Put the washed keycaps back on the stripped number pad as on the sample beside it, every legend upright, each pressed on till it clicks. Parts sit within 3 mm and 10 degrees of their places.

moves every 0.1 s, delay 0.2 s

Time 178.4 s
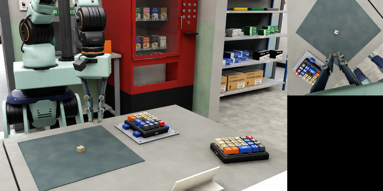C516 R468577462500600500401500511015e429452520

R554500520500542499500e535517522
R547503517499536500500e531517519
R537504513499529500500e523515513
R524504508500520499500
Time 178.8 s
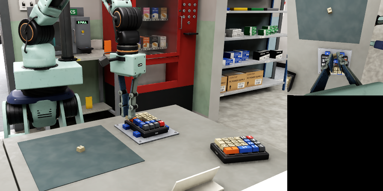C516 R491577471500600500426500567015e445459528

R514503505500511498500
R506501502500505499500
hold
R500500500
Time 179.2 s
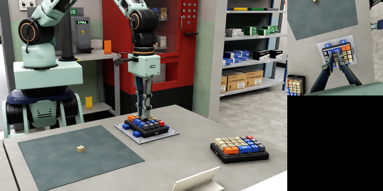C516 R500579475500600500446500584015e452464532

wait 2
R500503500
R500507500
R499507500
R499504500
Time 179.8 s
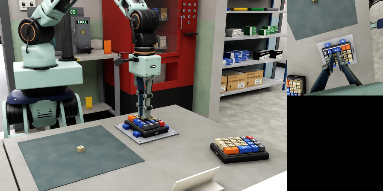C516 R501579475500600500447500585015e452464532

R500502500
R500502500500500500510
R500501500500500500506
hold
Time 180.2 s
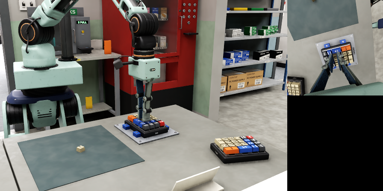C516 R500581475500600500447500585015e453465532

hold
hold
hold
R501499501
R502497502500500500486
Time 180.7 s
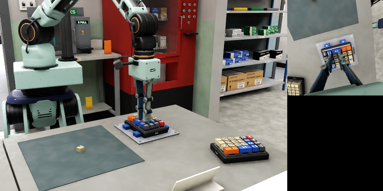C516 R500581475500600500447500585021e453465532

R502497501
hold
hold
hold
